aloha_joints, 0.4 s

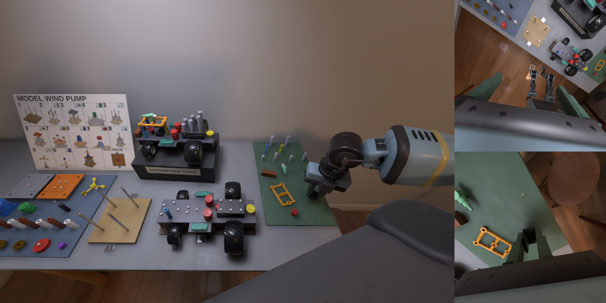R joints 101 85 -94 125 -103 75 -97, 359 -404 46, 0 0 -100, -65 -76 0, 23. L joints 157 46 -84 105 -50 114 -110, 366 225 464, 0 0 -100, 0 -100 0, 110. Torso joints 408. Base. Head -20 45. Camera 189 -28 536, 67 -24 -71, -34 -94 0
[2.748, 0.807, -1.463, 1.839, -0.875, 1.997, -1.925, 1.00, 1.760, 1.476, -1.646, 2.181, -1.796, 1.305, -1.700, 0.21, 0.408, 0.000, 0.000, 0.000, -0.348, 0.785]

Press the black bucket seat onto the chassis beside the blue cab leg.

[2.752, 0.806, -1.461, 1.835, -0.874, 1.999, -1.925, 1.00, 1.909, 1.266, -1.684, 2.257, -1.749, 1.412, -0.836, 0.00, 0.407, 0.000, 0.000, 0.000, -0.348, 0.784]
